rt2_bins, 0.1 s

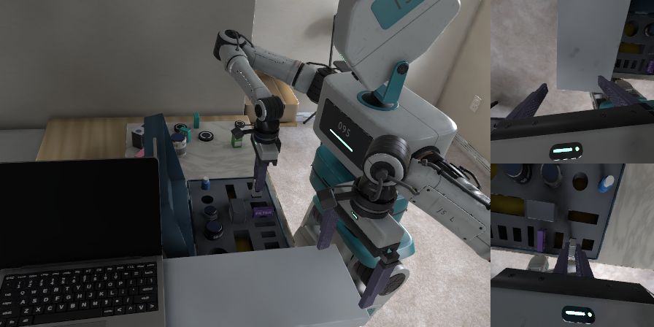R 285 -142 963, 0 0 -100, -22 -98 0, 15. L 350 320 1147, 0 0 -100, 0 -100 0, 128. Base. Camera 770 664 1749, -38 -70 -61, -91 40 10

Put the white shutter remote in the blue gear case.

0 128 128 126 128 128 128 255 128 128 128 128 128 128 0 128 128 128
